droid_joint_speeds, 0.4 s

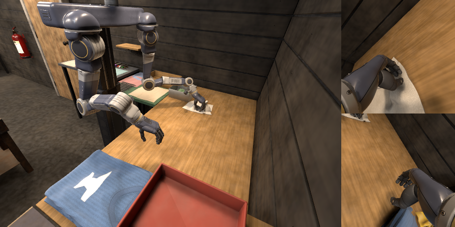R joints -19 -11 32 119 32 -82 -43, 363 -194 952, 0 0 -100, 82 58 0, 45, tips 15 16 124, 21 77 125, 4 77 125, -13 77 122, -27 80 110. L joints 58 3 -17 81 31 -55 -52, 424 399 818, 5 1 -100, -100 -1 -5, 9, tips 15 -35 124, 21 -60 125, 4 -59 125, -13 -54 121, -28 -57 110. Torso joints 711. Base. Camera 674 -651 1469, -36 75 -55, 89 46 5

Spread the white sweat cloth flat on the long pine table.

[0.00, 0.00, 0.00, 0.00, 0.00, 0.00, 0.00, 0.52, 0.000, 0.000, 0.000, 0.000, 0.000, 0.000, 0.000, 0.000, 0.000, 0.000, 0.000, 0.000, 0.000, 0.000, 0.000, -0.15, -0.26, -0.11, 0.22, -0.21, 0.15, 0.27, 0.89, 0.000, 0.000, 0.000, 0.000, 0.000, 0.000, 0.000, 0.000, 0.000, 0.000, 0.000, 0.000, 0.000, 0.000, 0.000, 0.000, 0.000, 0.000, 0.000]
